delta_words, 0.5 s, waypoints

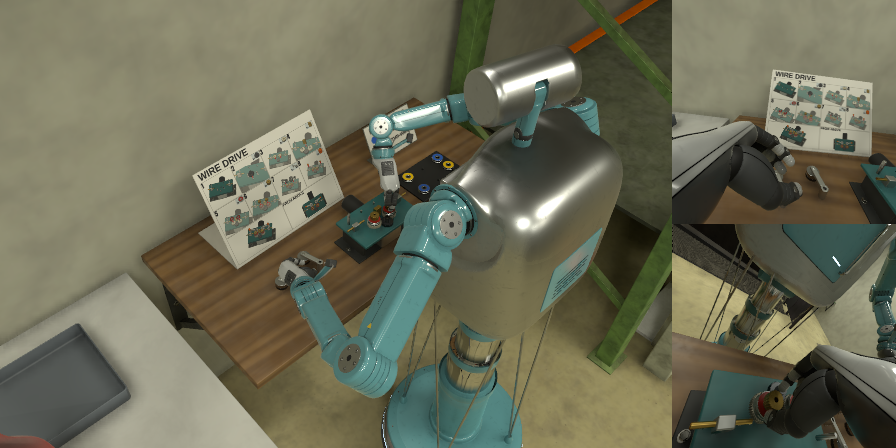R 152 1341 1334, 0 100 1, 12 1 -99, 17, tips 15 24 124, 15 69 125, 6 44 74. L -77 1304 1057, 34 67 66, 89 0 -46, 22, tips 15 -29 125, 24 -66 126, 6 -65 126. Base. Camera 1461, 0 73 68, 100 0 0

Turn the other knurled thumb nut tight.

R right 1 down 2 away 1 cw 2 close 7t500505500i500496500m500500500 L right 0 tipaway 0 open 1t500500500i500499500m500500500 B500500500
